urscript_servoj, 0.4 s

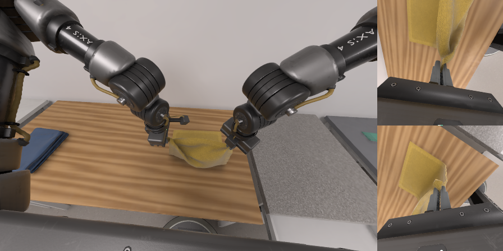R joints 127 13 -119 137 -58 0 75, 409 -131 416, 22 0 -97, -71 -69 -16, 4. L joints 125 13 -117 136 -60 0 -64, 414 126 415, 23 0 -97, -97 2 -23, 3. Torso joints 806. Base. Head 5 48. Camera 129 7 828, 67 6 -74, 9 -100 0
servoj([2.2112, 0.2224, -2.0812, 2.3880, -1.0050, 0.0017, 1.3009]) # right
rq_move(245) # right
servoj([2.1818, 0.2273, -2.0467, 2.3664, -1.0398, 0.0030, -1.1095]) # left
rq_move(248) # left
set_torso([0.806])
set_base([0.000, 0.000, 0.0000])
set_head([0.0882, 0.8378])

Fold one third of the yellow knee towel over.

servoj([2.1456, 0.2071, -2.1028, 2.4026, -0.9619, 0.0241, 1.3233]) # right
rq_move(251) # right
servoj([2.1079, 0.2275, -2.0568, 2.3825, -1.0088, 0.0298, -1.0979]) # left
rq_move(255) # left
set_base([0.000, 0.000, -0.0004])
set_head([0.0906, 0.8373])
